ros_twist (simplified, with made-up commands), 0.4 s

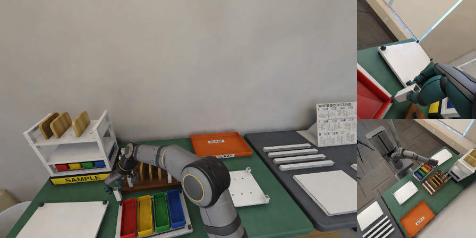R 428 363 863, 0 0 -100, -10 99 0, 13, tips 12 28 105, 18 53 105, 3 54 105. Base. Camera 29 149 1440, 85 -10 -52, -12 -99 0

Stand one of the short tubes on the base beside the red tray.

twist: {linear: {x: -0.003, y: 0.000, z: -0.027}, angular: {x: 0.00, y: 0.00, z: 0.00}}
gripper: {position: 0.000}
thumb: {thumb_x: 0.000, thumb_y: 0.000, thumb_z: 0.000}
index: {index_x: 0.000, index_y: 0.000, index_z: 0.000}
middle: {middle_x: 0.000, middle_y: 0.000, middle_z: 0.000}
cmd_vel: {linear: {x: 0.000, y: 0.000}, angular: {z: 0.000}}
